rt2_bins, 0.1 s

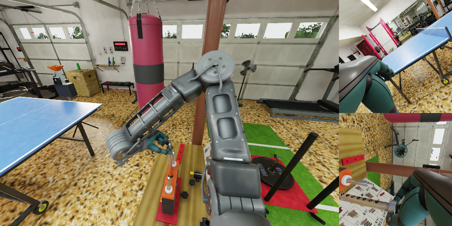R 203 -482 400, -82 -7 -57, 9 -100 0, 13, tips 16 29 124, 16 69 125, 7 45 63, -10 43 56. L 499 341 366, 39 -1 -92, -92 0 -39, 96, tips 15 12 123, 21 -106 124, 4 -106 125, -13 -107 122. Base. Head -85 30. Camera 168 -90 804, 7 -86 -50, -100 -9 0

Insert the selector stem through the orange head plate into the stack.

0 127 128 126 128 128 128 255 128 128 128 128 128 128 128 128 128 128 128 128 128 128 128 128 128 128 0 128 128 128 128 128 128 128 128 128 128 128 128 128 128 128 128 128
